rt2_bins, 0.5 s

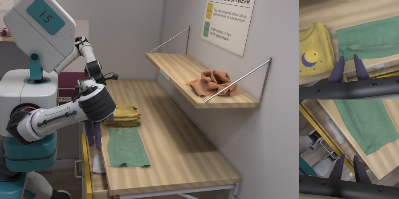R 292 -107 877, 15 0 -99, 69 -72 10, 28. L 388 116 892, 34 -4 -94, -12 -99 0, 30. Base. Camera 185 -1171 1504, 27 89 -36, 96 -25 9

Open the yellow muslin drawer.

0 95 149 112 124 141 192 198 128 128 128 128 128 128 195 128 128 128
